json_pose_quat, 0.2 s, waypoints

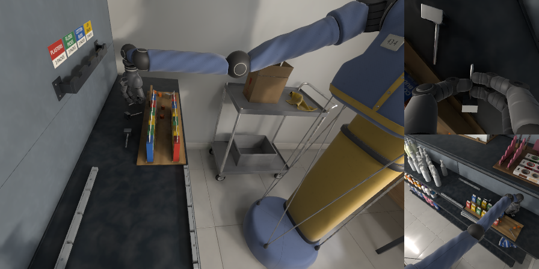R 1024 -512 16, 0 0 -100, 72 -69 0, 0, tips 0 -11 157, 15 9 159, -15 8 159. Base. Camera 974 444 583, -29 -73 -63, -96 25 14
{"arm": {"position": [1.024, -0.512, 0.016], "rotation": [0.000, 0.919, 0.394, 0.001], "gripper": 0.000, "thumb": [0.000, -0.011, 0.157], "index": [0.015, 0.009, 0.159], "middle": [-0.015, 0.008, 0.159]}, "base": [0.000, 0.000, 0.000]}

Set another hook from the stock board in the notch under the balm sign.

{"arm": {"position": [1.025, -0.513, 0.045], "rotation": [0.016, 0.909, 0.417, 0.016], "thumb": [0.000, -0.002, 0.152], "index": [0.015, 0.001, 0.155], "middle": [-0.015, 0.001, 0.155]}}
